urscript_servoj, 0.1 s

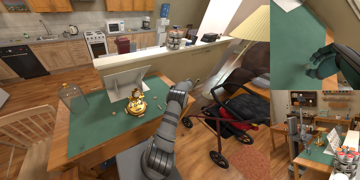R joints 45 54 -19 62 56 50 -75, 464 -439 49, 0 0 -100, 99 -17 0, 22, tips 12 22 105, 20 56 106, 6 56 106. Torso joints 532. Base. Camera 17 127 660, 68 -27 -68, -37 -93 0
servoj([0.7882, 0.9468, -0.3306, 1.0735, 0.9748, 0.8687, -1.3070])
rq_move(185)
set_thumb([0.012, 0.022, 0.105])
set_index([0.020, 0.056, 0.106])
set_middle([0.006, 0.056, 0.106])
set_torso([0.532])
set_base([0.000, 0.000, 0.0000])

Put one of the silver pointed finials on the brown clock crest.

servoj([0.7878, 0.9790, -0.3140, 1.0719, 0.9879, 0.8355, -1.3244])
rq_move(202)
set_thumb([0.012, 0.025, 0.104])
set_index([0.020, 0.054, 0.105])
set_middle([0.006, 0.054, 0.105])
